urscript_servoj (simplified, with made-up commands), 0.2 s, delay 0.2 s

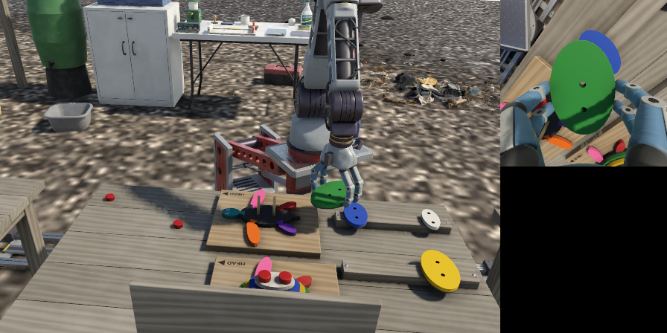R joints 25 12 130 1 37 -40, 658 -164 115, 1 1 -100, 97 24 1, 93, tips 18 -56 147, 18 53 147, -18 54 147, -18 -55 146. Torso joints 355. Camera 1434 -826 752, -77 40 -49, 45 89 2
servoj([0.4382, 0.2176, 2.2693, 0.0211, 0.6493, -0.6973])
rq_move(66)
set_thumb([0.018, -0.056, 0.147])
set_index([0.018, 0.053, 0.147])
set_middle([-0.018, 0.054, 0.147])
set_ring([-0.018, -0.055, 0.146])
set_torso([0.355])

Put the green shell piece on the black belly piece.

servoj([0.7398, 0.2187, 2.2151, 0.0073, 0.7064, -0.4581])
rq_move(102)
set_thumb([0.018, -0.051, 0.147])
set_index([0.018, 0.044, 0.147])
set_middle([-0.018, 0.044, 0.147])
set_ring([-0.018, -0.044, 0.147])
